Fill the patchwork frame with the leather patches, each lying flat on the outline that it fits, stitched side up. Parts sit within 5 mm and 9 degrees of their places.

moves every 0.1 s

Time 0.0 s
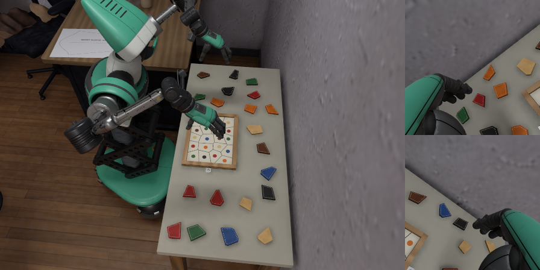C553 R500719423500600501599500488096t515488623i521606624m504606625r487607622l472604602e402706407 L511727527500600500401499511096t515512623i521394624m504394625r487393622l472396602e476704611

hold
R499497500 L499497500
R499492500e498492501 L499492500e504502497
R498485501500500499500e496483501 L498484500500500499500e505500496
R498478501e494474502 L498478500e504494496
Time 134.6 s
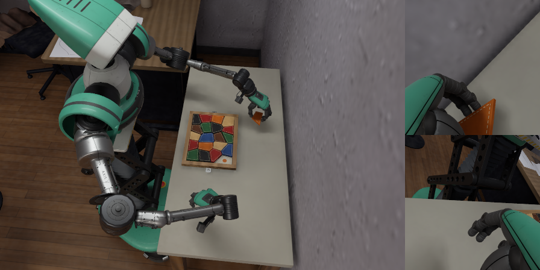C553 R498773369500600501433499574069t515504624i524589625m507589626r490541566l479539560e440706338 L559779487498600502407498536038t515482624i524429625m506429625r490459558l479459552e469740544

R498497487498500500500 L459497448500536502500r499499499
L460499448500536502500
L459500448500536501500
R500500500 L459504448500536501500
L459509449501536501500
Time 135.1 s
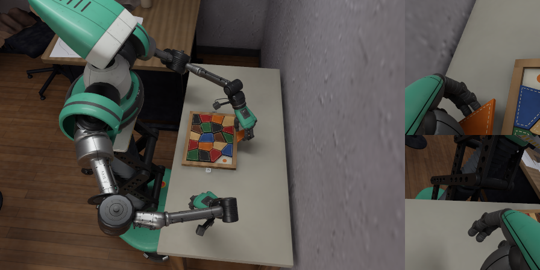C553 R498773367500600500433500574069t515504624i524589625m507589626r490541566l479539560e439705338 L539780462498600504445495583038t515482624i524429625m506429625r490458557l478459552e470742541

L462512451501536501500
L465512455501535501500
L471511463501533501500
L476510471501530500500
L485508481500523500500
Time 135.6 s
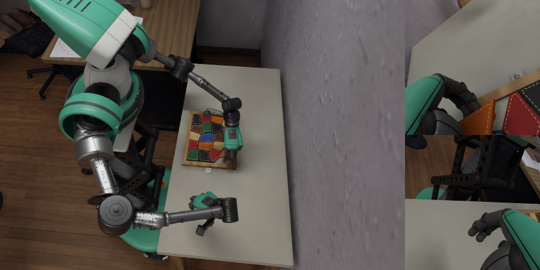C553 R498773367500600500433500574069t515504624i524589625m507589626r490541566l479539560e439705338 L524786443500600508499492600038t515482624i524429625m506429625r490458557l478459552e474742529

L490507488500516500500
L496503495500508500500
hold
hold
hold
L499504500499501502500
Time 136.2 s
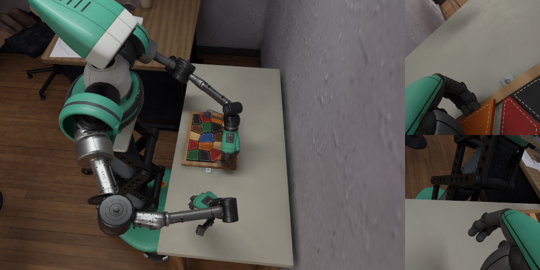C553 R498773367500600500433500574069t515504624i524589625m507589626r490541566l479539560e439705338 L522787441501600507509493599038t515482624i524429625m506429625r490458557l478459552e475742526

L498508499499503503500
L498510499
L500507500500501501500
L500504500
hold
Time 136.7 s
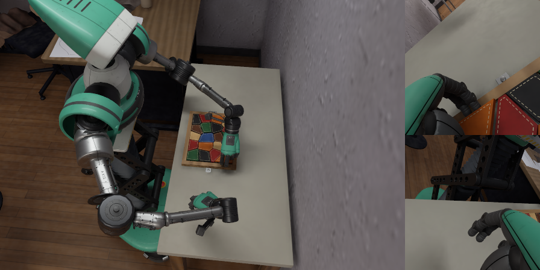C553 R498773367500600500433500574069t515504624i524589625m507589626r490541566l479539560e439705338 L522791441498600507512494599038t515482624i524429625m506429625r490458557l478459552e475742525

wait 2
L500499500t500496500i500503500m500502500
Lt500501500i500501500m500501500
L500498500i500499500m500499500
L500498500t500501500i500498500m500498500
L500493500t500501500i500497500m500497500
L500487502t500502500i500497500m500497500
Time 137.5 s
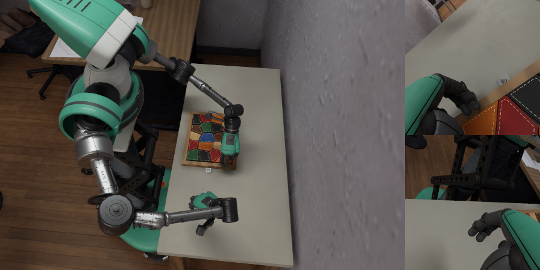C553 R498773367500600500433500574069t515504624i524589625m507589626r490541566l479539560e439705338 L522789441498600507512494599043t515484624i524427626m506426625r490458557l478459552e475742525

L499482509t500508500i500490500m500490500r500501502l500501502
L498481519t500513500i500485500m500486500r500501504l501502503
L496481535t500510500m500487500l501501505
L495481547499500500500
L494487558r500500502l500500504
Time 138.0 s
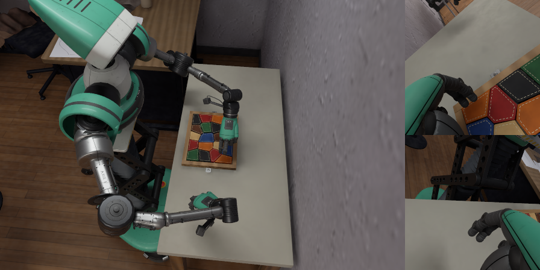C553 R498773367500600500433500574069t515504624i524589625m507589626r490541566l479539560e439705338 L521780453498600506512494599069t514495624i524412626m506411626r490459562l479460557e473741536

L494493564499500500500r500500502l500500502
L494495567499500500500r500500502
L494491567r500500502l500500501
L494487567499501500500r500500502
L493484567
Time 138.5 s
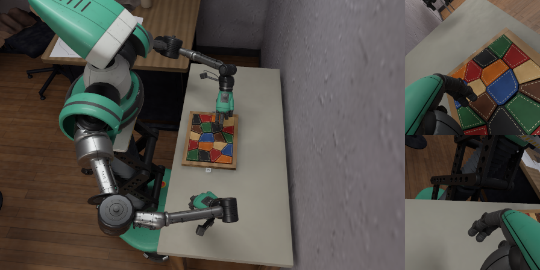C553 R498773367500600500433500574069t515504624i524589625m507589626r490541566l479539560e439705338 L518776485499600504512496599070t514496624i524411626m506411626r490459565l478461559e461736560

L493484567499500500500r500500501l501500500e473472542
L494483567499500500500
L494484567
L494483565499500501500
L495486556499500501500
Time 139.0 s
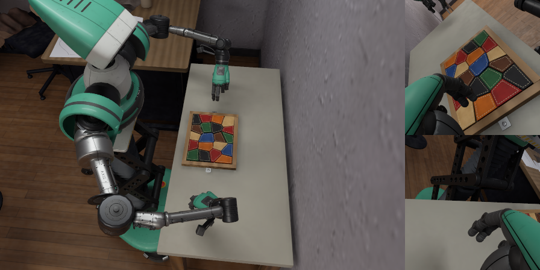C553 R498773367500600500433500574069t515504624i524589625m507589626r490541566l479539560e439705338 L514766521500600501511499599070t514496624i524411626m506411626r490459565l479461560e447721578

L496489545499500500500
L497493529
L498495518
L499498508
L500499503
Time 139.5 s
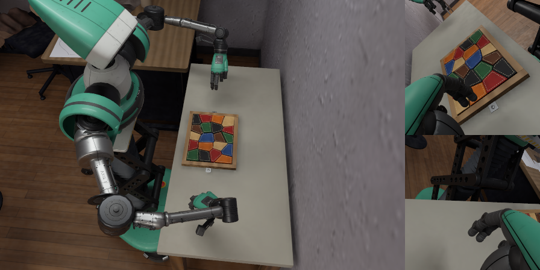C553 R498773367500600500433500574069t515504624i524589625m507589626r490541566l479539560e439705338 L513763532500600500512500599070t514496624i524411626m506411626r490459565l479461560e441712583

hold
hold
hold
hold
hold
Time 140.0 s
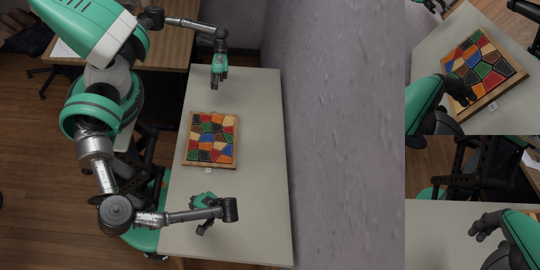C553 R498773367500600500433500574069t515504624i524589625m507589626r490541566l479539560e439705338 L513763532500600500512500599070t514496624i524411626m506411626r490459565l479461560e441712583

hold
hold
hold
hold
hold
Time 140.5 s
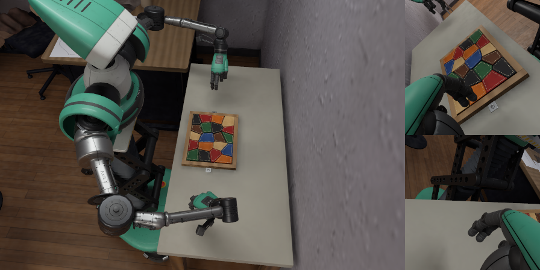C553 R498773367500600500433500574069t515504624i524589625m507589626r490541566l479539560e439705338 L513763532500600500512500599070t514496624i524411626m506411626r490459565l479461560e441712583

done
